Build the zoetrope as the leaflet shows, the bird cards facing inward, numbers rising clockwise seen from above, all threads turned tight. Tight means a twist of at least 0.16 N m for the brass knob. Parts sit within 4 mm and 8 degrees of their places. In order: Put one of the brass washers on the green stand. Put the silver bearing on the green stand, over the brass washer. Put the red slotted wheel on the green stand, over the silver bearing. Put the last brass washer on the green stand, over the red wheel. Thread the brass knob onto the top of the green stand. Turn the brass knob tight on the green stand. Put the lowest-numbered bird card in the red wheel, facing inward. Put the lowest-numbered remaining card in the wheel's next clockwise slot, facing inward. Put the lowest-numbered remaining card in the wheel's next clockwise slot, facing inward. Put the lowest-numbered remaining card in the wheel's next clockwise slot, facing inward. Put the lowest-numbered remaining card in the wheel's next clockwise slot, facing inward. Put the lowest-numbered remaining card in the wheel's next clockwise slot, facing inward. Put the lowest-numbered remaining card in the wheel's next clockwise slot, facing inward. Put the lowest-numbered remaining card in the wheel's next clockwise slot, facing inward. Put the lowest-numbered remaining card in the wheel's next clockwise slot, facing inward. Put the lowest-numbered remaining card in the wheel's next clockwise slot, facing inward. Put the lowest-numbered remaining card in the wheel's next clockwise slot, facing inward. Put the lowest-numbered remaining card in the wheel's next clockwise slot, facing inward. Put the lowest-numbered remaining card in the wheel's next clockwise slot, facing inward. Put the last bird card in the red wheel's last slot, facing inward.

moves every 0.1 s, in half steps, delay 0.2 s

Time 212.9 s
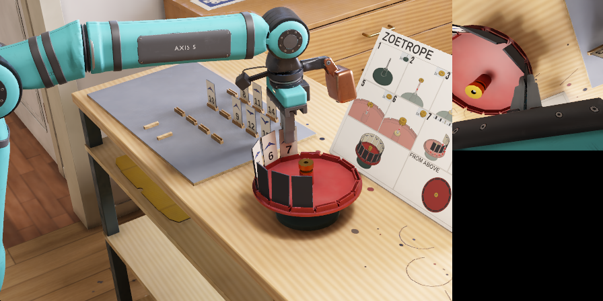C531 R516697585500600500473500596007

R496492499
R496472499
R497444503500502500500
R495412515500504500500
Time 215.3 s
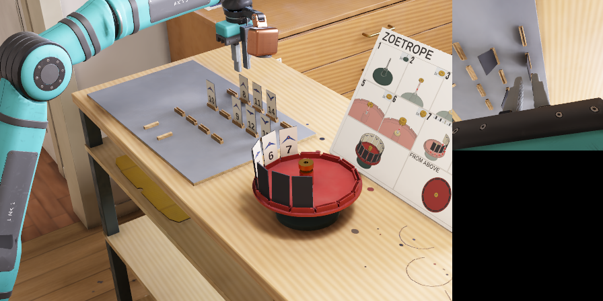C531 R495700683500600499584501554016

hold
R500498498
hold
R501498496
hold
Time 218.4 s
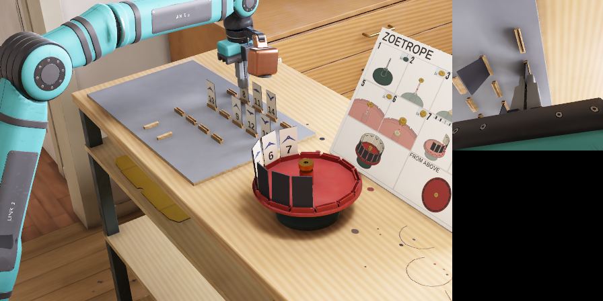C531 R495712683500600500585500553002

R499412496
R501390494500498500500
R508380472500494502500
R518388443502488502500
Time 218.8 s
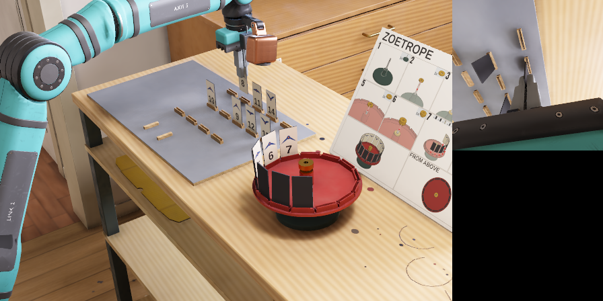C531 R495702683500600500585500553001

R532416405505480503500
R542448378505472505500
R546472360506468507500
R548482358506464507500
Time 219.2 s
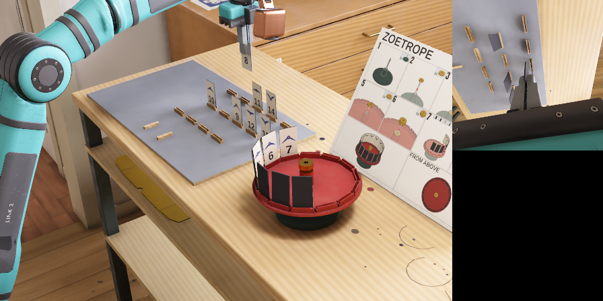C531 R499684672499600502580500560001

R545482356508460506500
R545482356508458506500
R547484356506458507500
R547484356504458507500
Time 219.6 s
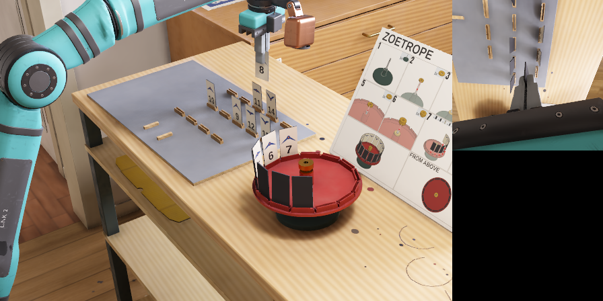C531 R508680647493600505563500577001

R545482356504460509500
R545482356504460509500
R545484356502462508500
R545484356502464508500
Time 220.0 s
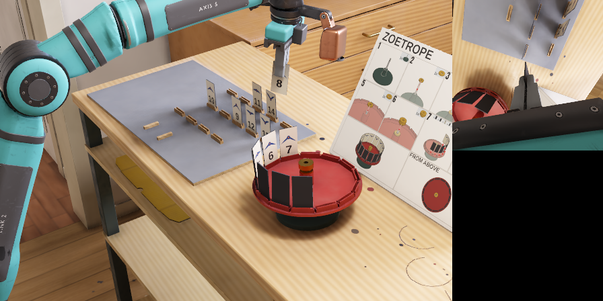C531 R517678621486599506541500591001

R541484366499470506500
R539486381499476506500
R530492407499484504500
R522498434
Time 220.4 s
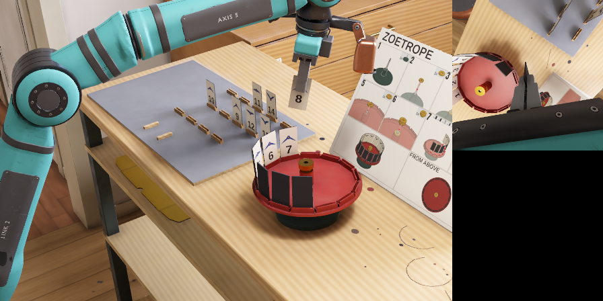C531 R524676599481598505523500597001

R510498463
hold
hold
hold
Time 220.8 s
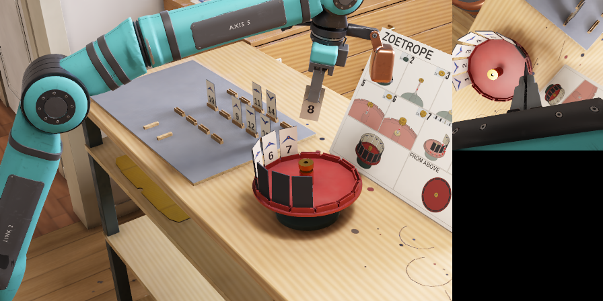C531 R529675585479598503516500599001

hold
hold
hold
R495498503
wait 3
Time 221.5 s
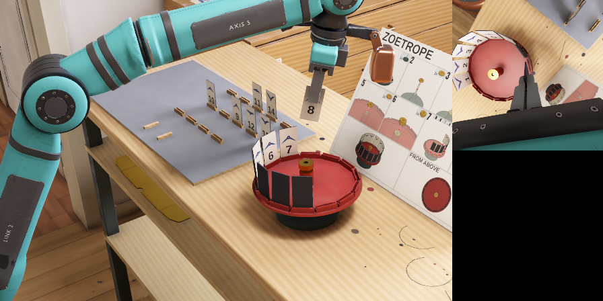C531 R529675585479598503516500599001

hold
R498516500
R498538498502498498500
R498562498
R498574500
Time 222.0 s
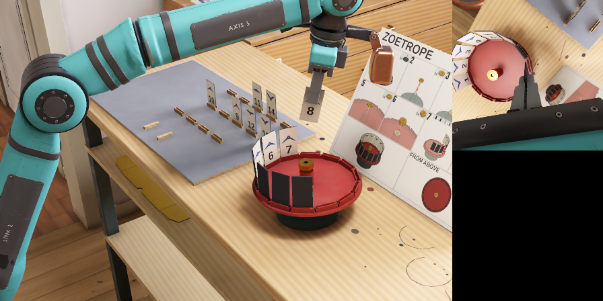C531 R529677585479598503516500599001

R498570500500500500500
R498558500
R498538500
R496524501
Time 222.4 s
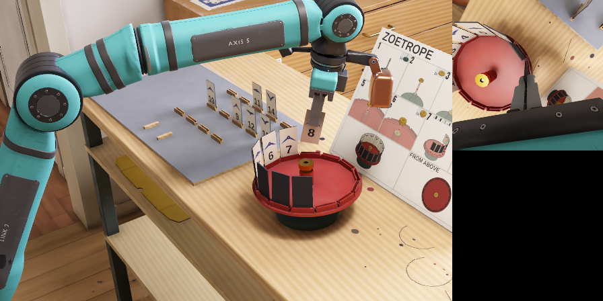C531 R529690585479598503515500599001

R498516500
R498512500
R500508500500502500500
R500502500500504498500
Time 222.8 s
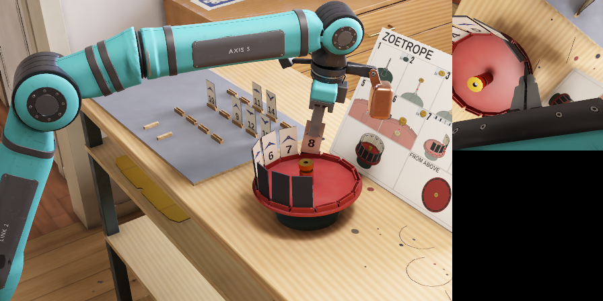C531 R529695585479598503515500599001

R498500500497506488500
R492500502495504479500
R486502503493504471500
R484502504495502468500
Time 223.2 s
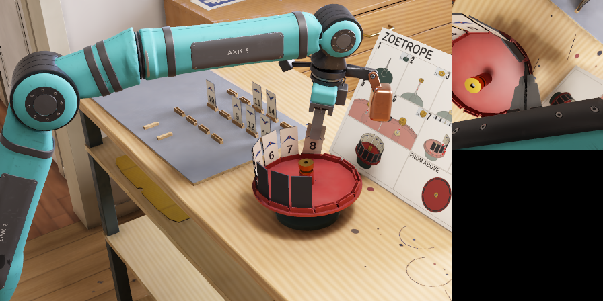C531 R530696585483598503518500598001

R484502504497494476500
R480500502497486486500
R472498502499470496500
R462498503500456500500
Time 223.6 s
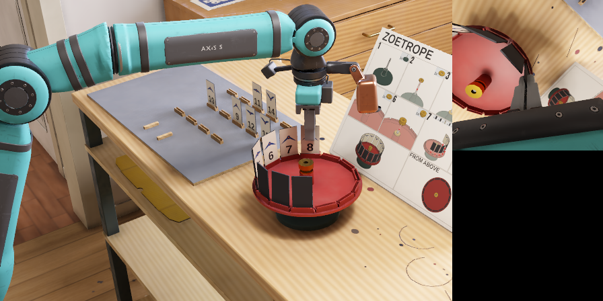C531 R527697585499600500517500599001

R453496500500448500500
R452496497500448500500
R460498497500458500500
R472498496500470500500
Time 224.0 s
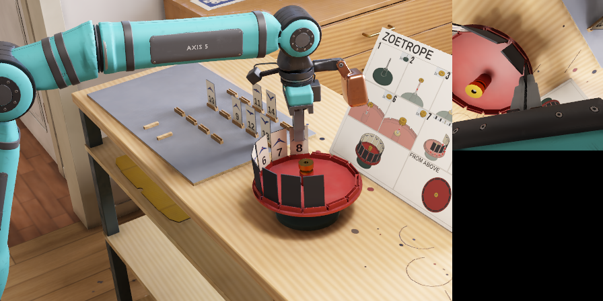C531 R521697585500600500490500600001

R485500497500484500500
hold
hold
R498496500
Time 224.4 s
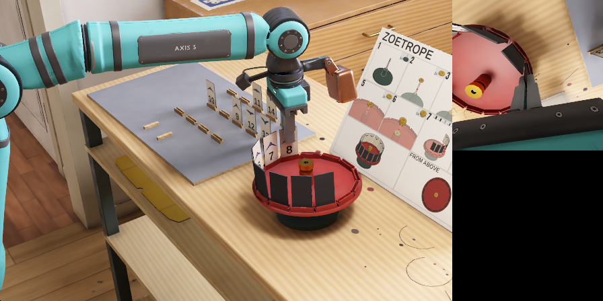C531 R516697585500600500473500596001

hold
hold
hold
R498498500500500500515
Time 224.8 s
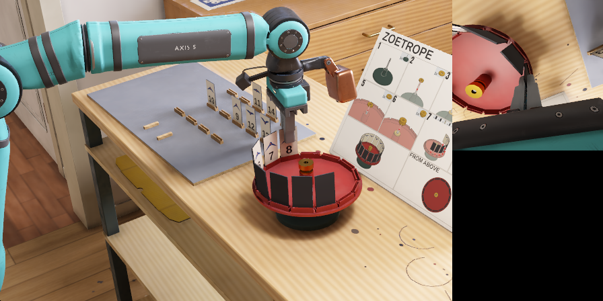C531 R516697585500600500473500596001

hold
hold
hold
R496486501
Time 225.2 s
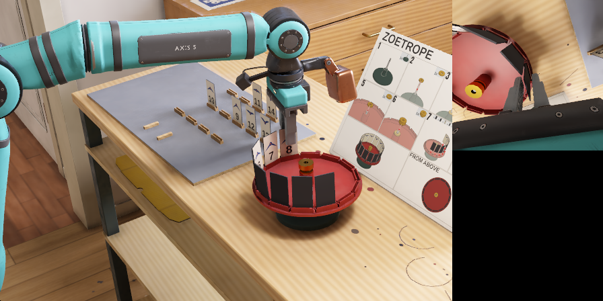C531 R516697585500600500473500596016

R496464501
R497436503
R495410507500504500500
R485414534500516500500
R470440575500534500500
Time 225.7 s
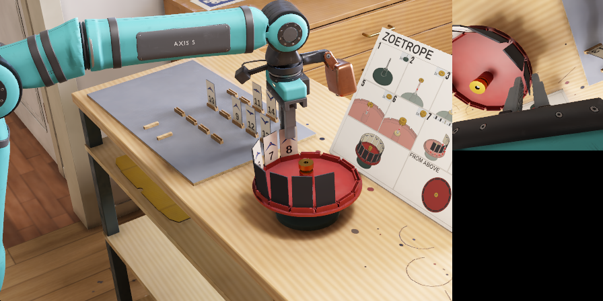C531 R516692585500600500473500596016

R457480610500550500500
R451510626500564500500
R450528630500572500500
R450534630502578500500
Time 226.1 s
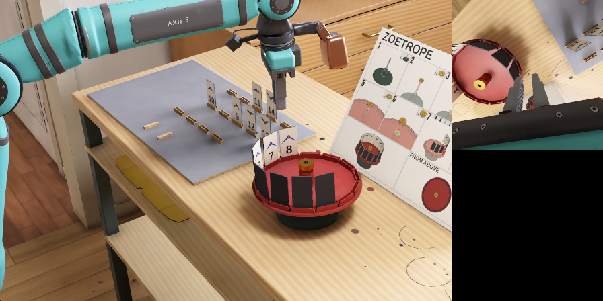C531 R512681596500600500490500599016

R450534630502580500500
R449534628502582500500
R449534628500578500500
R451536626500574500500
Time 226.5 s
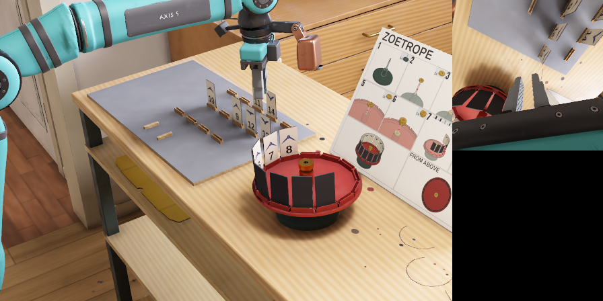C531 R503687619500600500536500593016

R453538619502564502500
R460538603502552502500
R469538579502536502500
R480538550500520500500
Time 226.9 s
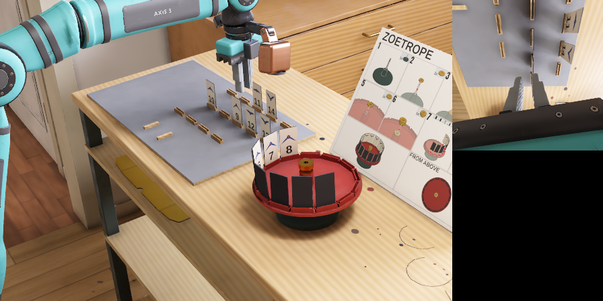C531 R494693642500600499574500567016

R489530525
R494516508
hold
R498498498502500500500
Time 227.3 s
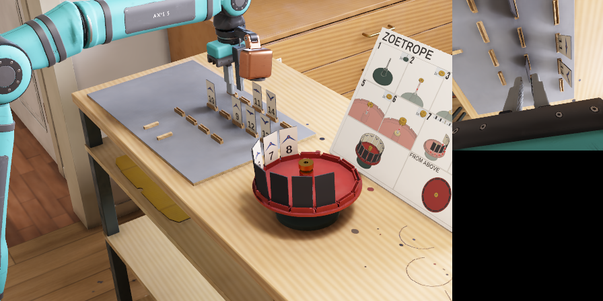C531 R490701653500600499585500553016

hold
hold
R502510498
R502526498
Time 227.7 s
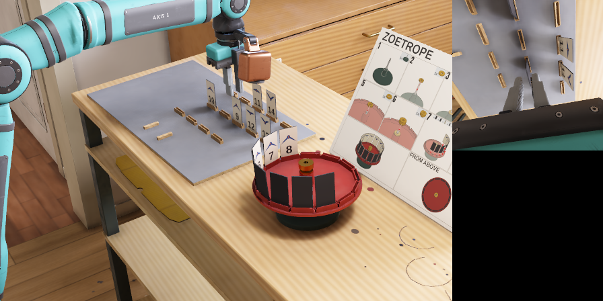C531 R490702654500600500585500553016

R501540496
R499542496
R499538496
R500528498
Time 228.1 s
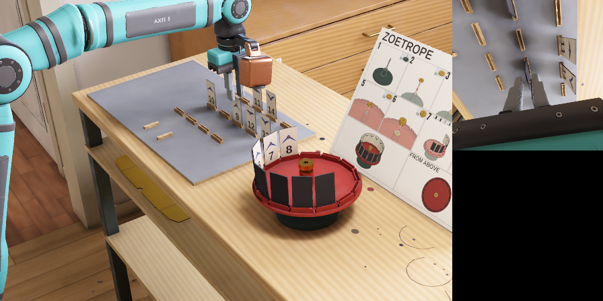C531 R490706654500600500585500553016

R500516498
hold
hold
R498498498
